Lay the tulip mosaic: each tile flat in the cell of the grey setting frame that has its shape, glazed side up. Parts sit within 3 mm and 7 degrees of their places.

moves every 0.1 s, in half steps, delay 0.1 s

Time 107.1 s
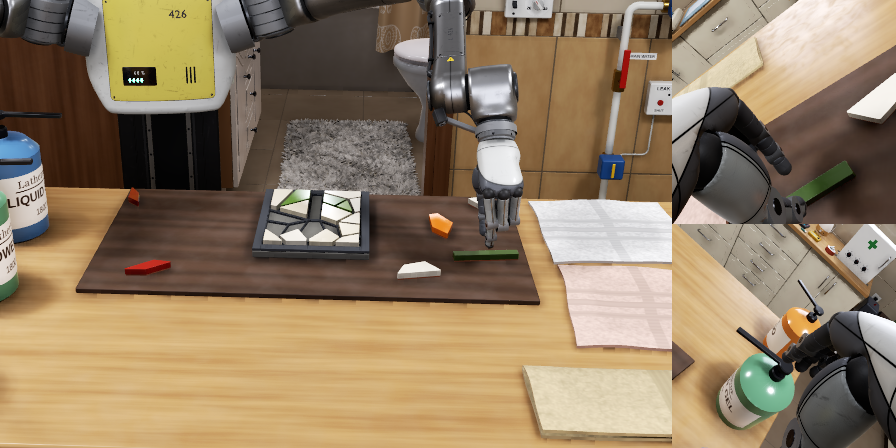C525 R371600607500600500514500401104t509490633i525612635m507613635r489613631e297587665 L565667596500600500492500600012t515469634i516430635m507453580r489457571e549586704

hold
L497516504500498500500
L499534503500496500500
L499536503
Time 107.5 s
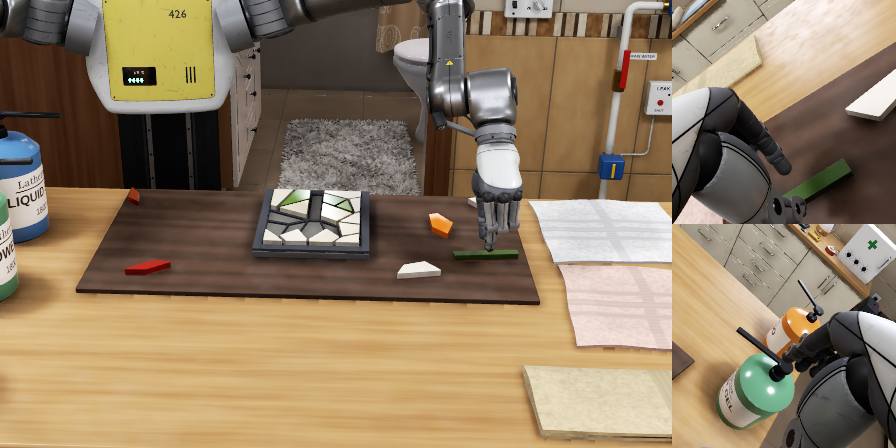C525 R371600607500600500514500401104t509490633i525612635m507613635r489613631e297587665 L565671596500600500491500600012t515469634i516430635m507453580r489457571e549588703

L499524503t500499500i500501500
L497510504t501496500i501504500
hold
Lt501496500i501505500
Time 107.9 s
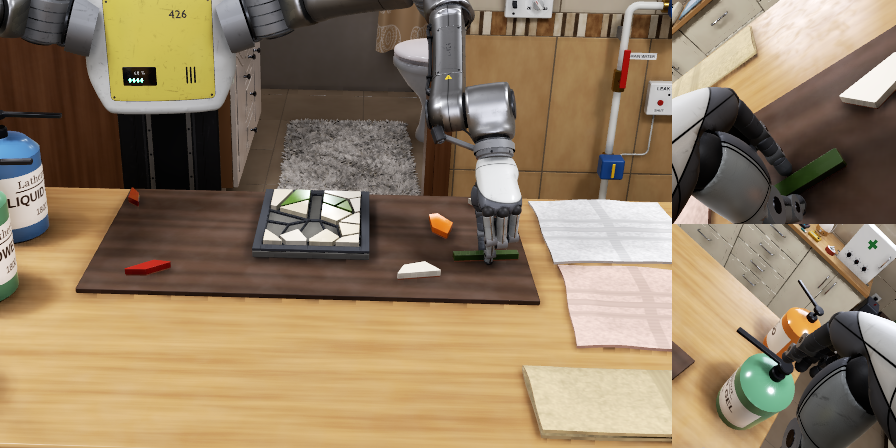C525 R371600607500600500514500401104t509490633i525612635m507613635r489613631e297587665 L565674596500600500491500600009t516467634i517431635m507453580r489457571e549589702

Lt500497500i500505500
Lt501497500i500505500
Lt500496500
Lt500498499i500504498
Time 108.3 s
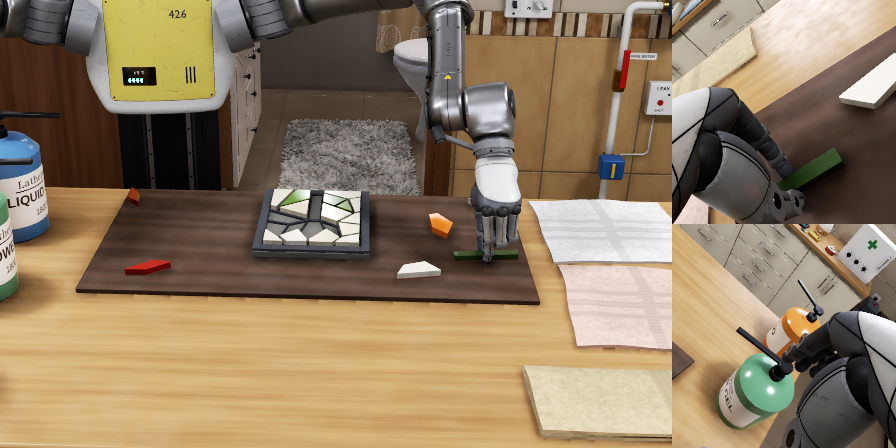C525 R371600607500600500514500401104t509490633i525612635m507613635r489613631e297587665 L565674596500600500491500600004t516464634i517435636m507453580r489457571e549589702

Lt500494498i501508497m500500498r500500498
Lt501489497i502512496m500500496r500500497
L499496503t501489497r500500497
L499482503t501489497m500500497r500500497
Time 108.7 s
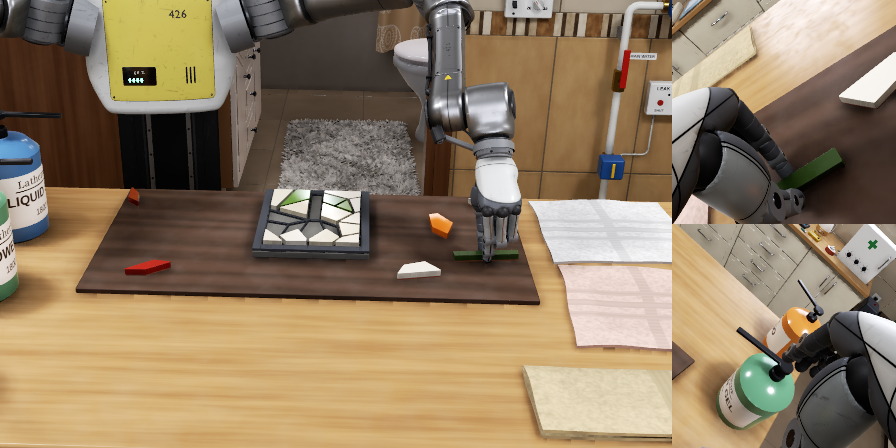C525 R371600607500600500514500401104t509490633i525612635m507613635r489613631e297587665 L565674596500600500491500600002t516463634i517436635m507453577r489456569e549589702

L496464505t501490497m500500497r500500497
L481442510499510498500t501490497m500500497r500500497
L462432522500524500500t501489497m500500497r500499497e507476526
L430446544500548500500t501489497m500500497r500499497e515482537
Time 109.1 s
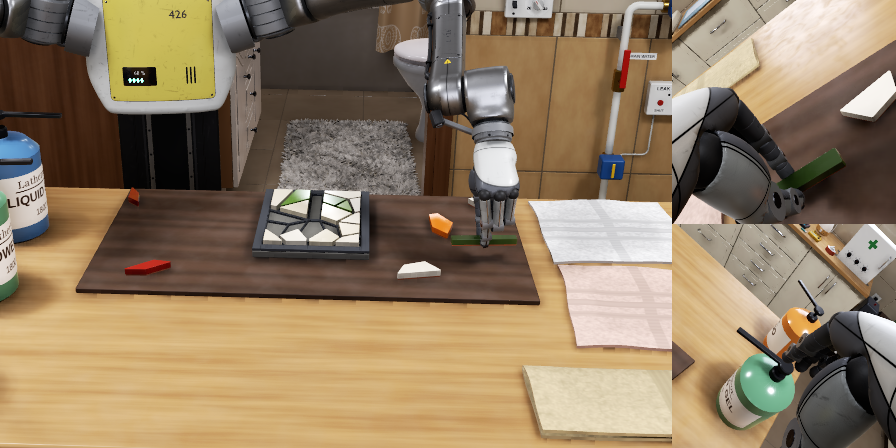C525 R371600607500600500514500401104t509490633i525612635m507613635r489613631e297587665 L562666598500600500496500600002t516463634i517436635m507452574r489456565e549586705

L400462559500568500500t501489497m500500497r500499497
L388476566500578500500t501489497m500500497r500499497
L387484569503580501500t501489497m500500497
L385492570504580503500t501489497m500499497r500499499
